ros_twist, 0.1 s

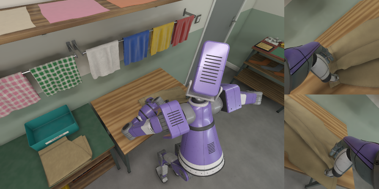R 335 -261 58, 4 1 -100, 99 11 4, 46, tips 15 16 124, 21 77 125, 4 77 125, -13 78 122. L 398 106 63, 4 1 -100, -99 -11 -4, 46, tips 15 -17 125, 21 -78 125, 4 -77 125, -13 -77 122. Base. Camera -235 481 1052, 60 -27 -75, -39 -92 2

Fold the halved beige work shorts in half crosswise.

right_twist: {linear: {x: 0.033, y: 0.046, z: 0.015}, angular: {x: 0.07, y: 0.18, z: -0.09}}
right_gripper: {position: 0.049}
right_thumb: {thumb_x: -0.001, thumb_y: -0.021, thumb_z: 0.000}
right_index: {index_x: 0.000, index_y: 0.018, index_z: 0.000}
right_middle: {middle_x: 0.000, middle_y: 0.019, middle_z: 0.000}
right_ring: {ring_x: 0.000, ring_y: 0.018, ring_z: 0.000}
left_twist: {linear: {x: 0.017, y: -0.025, z: 0.014}, angular: {x: -0.02, y: 0.17, z: -0.09}}
left_gripper: {position: 0.049}
left_thumb: {thumb_x: -0.002, thumb_y: 0.025, thumb_z: 0.000}
left_index: {index_x: 0.000, index_y: -0.018, index_z: 0.000}
left_middle: {middle_x: 0.000, middle_y: -0.020, middle_z: 0.000}
left_ring: {ring_x: 0.000, ring_y: -0.019, ring_z: 0.000}
cmd_vel: {linear: {x: 0.000, y: 0.000}, angular: {z: 0.00}}
